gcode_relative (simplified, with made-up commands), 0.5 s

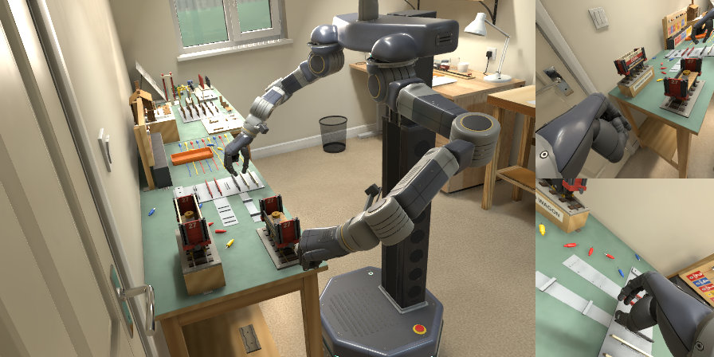R 458 -173 108, 1 -1 -100, 100 0 1, 17, tips 15 31 124, 24 63 126, 7 63 126, -10 40 66, -21 39 60. L 432 469 145, 2 -39 -92, -84 49 -23, 0, tips 21 -44 81, 17 -48 125, 6 -44 74, -10 -40 66, -22 -39 60. Base. Camera 692 1175 719, -22 -87 -43, -95 29 -11

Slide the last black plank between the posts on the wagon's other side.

T1 G91 G1 X1.4 Y-97.1 Z-32.0 A0.1 B0.5 C0.1 S17.0
T2 G91 G1 X-0.2 Y-0.6 Z0.4
